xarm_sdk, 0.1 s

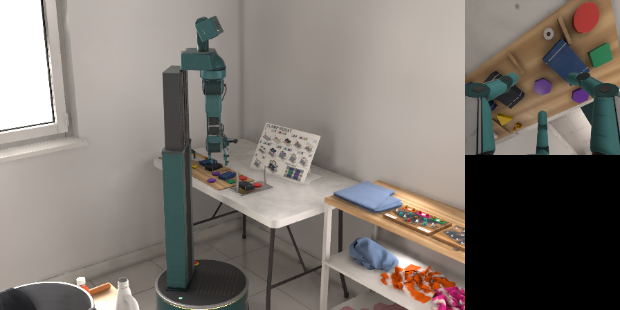R 52 397 94, 1 -1 -100, -31 -95 1, 91, tips 0 -54 152, 46 27 152, -46 27 152. Base. Camera 601 -2987 1288, -13 94 -32, 99 14 0
arm.set_servo_cartesian([51.5, 397.5, 93.7, 179.7, -0.7, -18.2])
arm.set_gripper_position(522)
arm.move_thumb(0.0, -54.0, 152.4)
arm.move_index(46.3, 26.7, 151.9)
arm.move_middle(-46.5, 26.8, 152.2)
base.move(0.0, 0.0, 0.0)

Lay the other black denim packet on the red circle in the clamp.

arm.set_servo_cartesian([21.2, 439.9, 83.6, 179.9, 0.0, -12.7])
arm.set_gripper_position(525)
arm.move_thumb(0.0, -54.5, 152.4)
arm.move_index(46.4, 27.2, 151.9)
arm.move_middle(-46.6, 27.3, 152.2)
